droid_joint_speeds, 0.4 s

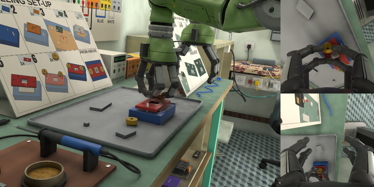R joints 1 -28 53 80 131 133 -50, 412 -204 84, 0 0 -100, -100 0 0, 94, tips 18 -55 146, 18 55 147, -18 55 147, -18 -55 147. L joints -31 11 15 74 136 125 131, 463 -30 42, 0 1 -100, -81 59 0, 16, tips 19 16 130, 18 -16 130, -18 -6 129, -18 4 129. Torso joints 809. Base. Camera 232 619 222, 37 -90 -24, -91 -40 8

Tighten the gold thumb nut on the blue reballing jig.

[0.00, -0.01, 0.00, 0.00, 0.00, 0.00, 0.00, 0.25, 0.000, 0.000, 0.000, 0.000, 0.000, 0.000, 0.000, 0.000, 0.000, 0.000, 0.000, 0.000, -0.04, 0.03, 0.12, -0.21, 0.07, -0.10, -2.01, 0.99, 0.000, 0.000, 0.000, 0.000, 0.000, 0.000, 0.000, 0.000, 0.000, 0.000, 0.000, 0.000, 0.000, 0.000, 0.000, 0.000]
